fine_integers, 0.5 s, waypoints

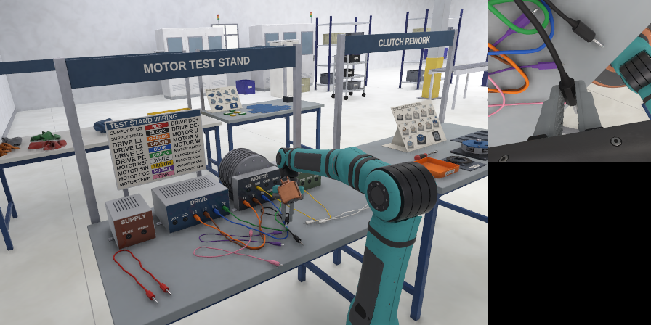R 458 -35 107, -24 24 -94, -71 -70 1, 15. Base. Camera -438 643 735, 82 -46 -33, -51 -86 -5
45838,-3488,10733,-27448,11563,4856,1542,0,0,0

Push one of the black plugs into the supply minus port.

47614,-1753,20087,-21879,18995,3829,0,11,-6,0
